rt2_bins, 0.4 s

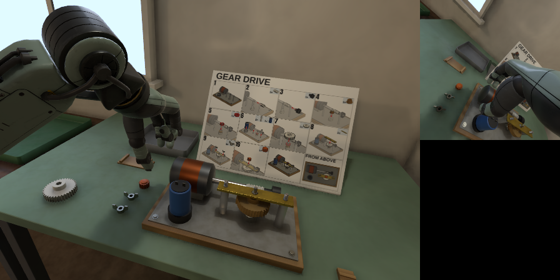R 410 -410 152, 7 -12 -99, 96 -26 10, 61, tips 19 19 149, 31 99 150, 8 98 150, -13 48 79. Camera -3 -504 410, 88 -4 -47, -1 -100 7

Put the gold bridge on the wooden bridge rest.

0 117 82 130 117 120 129 161 128 130 128 128 121 128 128 121 128 128 128 128
